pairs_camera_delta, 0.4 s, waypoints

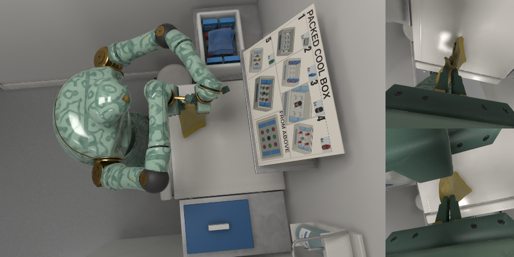R -45 -89 1108, 36 17 92, 9 97 -21, 4. L 20 -92 1112, -17 22 96, 9 98 -20, 8. Base. Camera 1277, 0 -21 -98

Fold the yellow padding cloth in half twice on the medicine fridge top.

R: position x=-3 y=-33 z=+34 rotation rx=+0.2 ry=+0.1 rz=-0.1 grip=-2 | L: position x=-3 y=-32 z=+34 rotation rx=+0.3 ry=-0.2 rz=-0.1 grip=-4 | base forward=+0 left=+0 turn_left=+0.0
